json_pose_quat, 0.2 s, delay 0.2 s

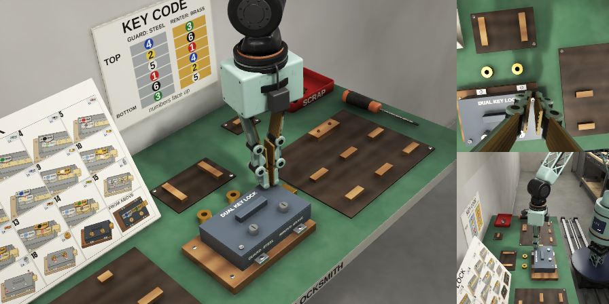R 821 74 85, 0 0 -100, -72 -70 0, 7. Base. Camera 619 887 750, 26 -77 -59, -96 -26 -8
{"arm": {"position": [0.821, 0.074, 0.085], "rotation": [0.000, 0.922, -0.388, -0.002], "gripper": 0.007}, "base": [0.000, 0.000, 0.000]}

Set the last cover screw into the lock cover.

{"arm": {"position": [0.820, 0.073, 0.079], "rotation": [0.000, 0.922, -0.388, -0.001], "gripper": 0.000}}
